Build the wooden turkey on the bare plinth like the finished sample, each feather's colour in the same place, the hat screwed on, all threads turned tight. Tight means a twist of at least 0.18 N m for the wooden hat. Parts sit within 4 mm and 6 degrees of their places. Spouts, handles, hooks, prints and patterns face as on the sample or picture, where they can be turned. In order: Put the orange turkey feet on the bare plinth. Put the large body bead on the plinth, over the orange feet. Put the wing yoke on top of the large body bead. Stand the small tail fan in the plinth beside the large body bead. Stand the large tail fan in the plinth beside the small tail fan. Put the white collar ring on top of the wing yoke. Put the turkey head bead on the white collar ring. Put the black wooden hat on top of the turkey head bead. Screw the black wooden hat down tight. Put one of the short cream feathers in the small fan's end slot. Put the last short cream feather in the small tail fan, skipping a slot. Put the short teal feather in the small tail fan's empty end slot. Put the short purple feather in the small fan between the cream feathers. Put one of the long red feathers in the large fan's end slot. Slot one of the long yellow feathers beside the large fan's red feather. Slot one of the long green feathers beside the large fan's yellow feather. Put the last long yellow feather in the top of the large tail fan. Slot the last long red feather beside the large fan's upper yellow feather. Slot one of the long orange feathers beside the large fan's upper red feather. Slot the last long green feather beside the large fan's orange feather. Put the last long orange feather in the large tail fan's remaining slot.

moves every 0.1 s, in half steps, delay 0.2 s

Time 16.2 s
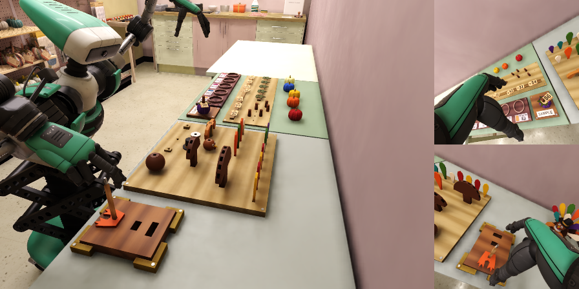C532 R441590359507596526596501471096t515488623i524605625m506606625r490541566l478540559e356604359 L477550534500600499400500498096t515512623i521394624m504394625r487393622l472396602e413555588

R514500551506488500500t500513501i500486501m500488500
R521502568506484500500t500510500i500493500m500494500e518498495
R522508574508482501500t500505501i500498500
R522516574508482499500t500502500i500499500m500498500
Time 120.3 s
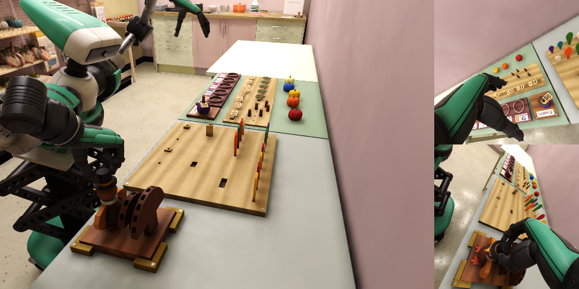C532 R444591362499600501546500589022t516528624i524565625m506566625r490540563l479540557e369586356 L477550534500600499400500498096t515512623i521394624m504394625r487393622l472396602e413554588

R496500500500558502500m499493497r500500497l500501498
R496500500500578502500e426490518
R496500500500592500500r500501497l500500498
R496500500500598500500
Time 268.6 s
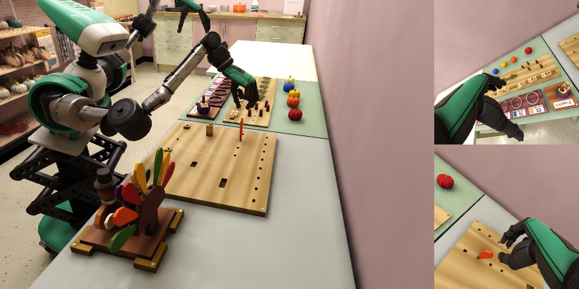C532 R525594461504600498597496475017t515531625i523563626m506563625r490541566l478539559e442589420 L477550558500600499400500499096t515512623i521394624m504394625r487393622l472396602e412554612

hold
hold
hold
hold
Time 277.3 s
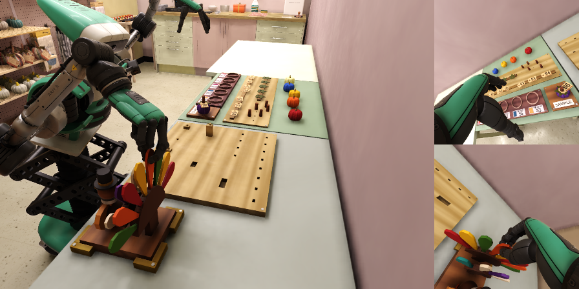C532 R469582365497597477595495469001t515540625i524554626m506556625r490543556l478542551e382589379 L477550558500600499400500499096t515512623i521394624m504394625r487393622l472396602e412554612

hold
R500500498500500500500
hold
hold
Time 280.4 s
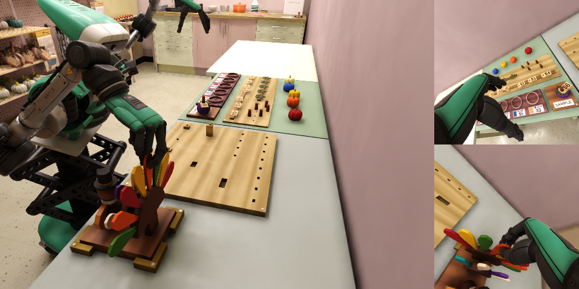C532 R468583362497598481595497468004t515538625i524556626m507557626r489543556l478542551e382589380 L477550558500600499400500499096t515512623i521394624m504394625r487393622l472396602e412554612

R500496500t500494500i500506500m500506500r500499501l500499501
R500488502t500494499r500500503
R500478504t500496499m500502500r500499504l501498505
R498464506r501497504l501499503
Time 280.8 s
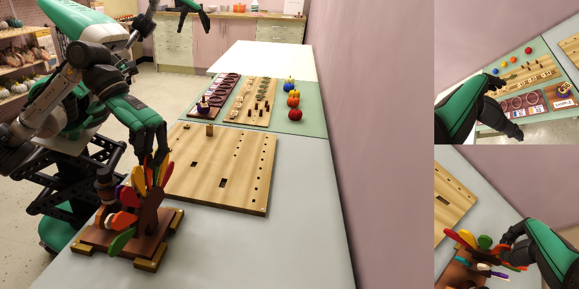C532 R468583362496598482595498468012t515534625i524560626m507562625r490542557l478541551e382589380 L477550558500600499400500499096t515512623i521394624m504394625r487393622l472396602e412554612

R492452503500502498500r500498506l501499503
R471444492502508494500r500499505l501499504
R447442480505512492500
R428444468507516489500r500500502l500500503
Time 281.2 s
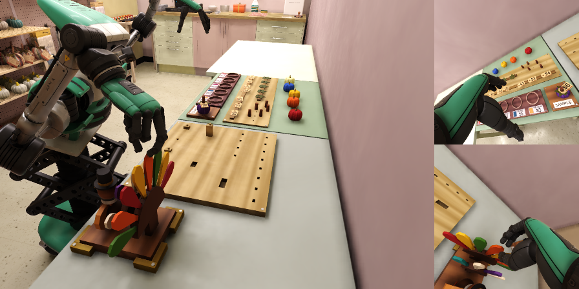C532 R467574363497598482594496467016t515532624i524562626m507563625r490540563l478539555e388589380 L477550558500600499400500499096t515512623i521394624m504394625r487393622l472396602e412554612

R419448463509520487500
R409464459509520487500l500500501
R407480458509520487500
R417492463507518489500
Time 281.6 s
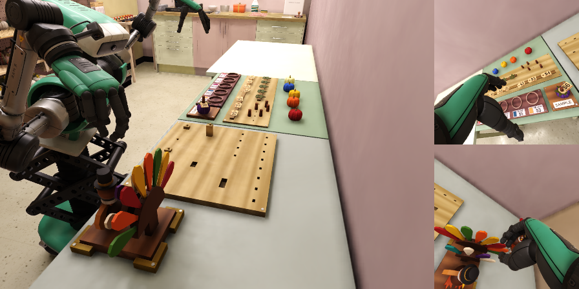C532 R452563356504599488589491455016t515532624i524562626m507563625r490540566l478539559e385587380 L477550558500600499400500499096t515512623i521394624m504394625r487393622l472396602e412554612

R432496470507514491500e444506502
R461500483
hold
hold
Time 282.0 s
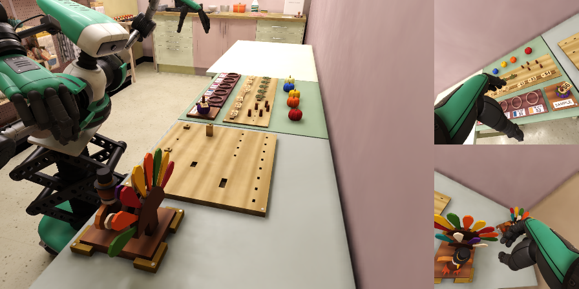C532 R436561349511599492582486444016t515532624i524562626m507562625r490540566l478539559e370588380 L476550558500600499400500499096t515512623i521394624m504394625r487393622l472396602e412554612

hold
hold
hold
hold
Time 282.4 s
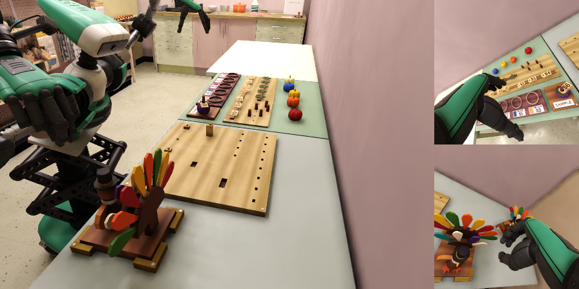C532 R436561349511599492582486444016t515532624i524562626m507562625r490540566l478539559e369588380 L477550558500600499400500499096t515512623i521394624m504394625r487393622l472396602e412554612

hold
hold
hold
hold
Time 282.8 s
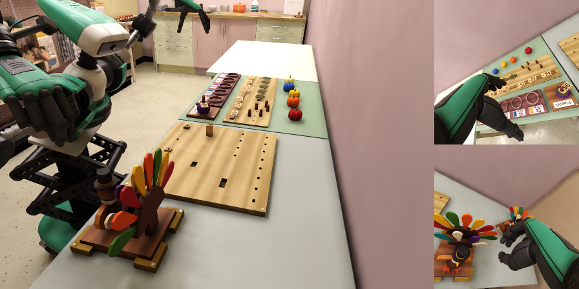C532 R436561349511599492582486444016t515532624i524562626m507562625r490540566l478539559e369588380 L477550558500600499400500499096t515512623i521394624m504394625r487393622l472396602e412554612

hold
hold
hold
hold
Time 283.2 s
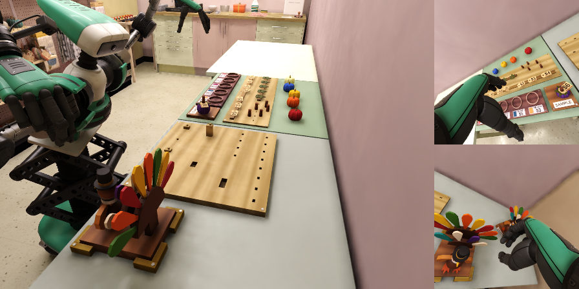C532 R436561349511599492582486444016t515532624i524562626m507562625r490540566l478539559e369588380 L477550558500600499400500499096t515512623i521394624m504394625r487393622l472396602e412554612

done
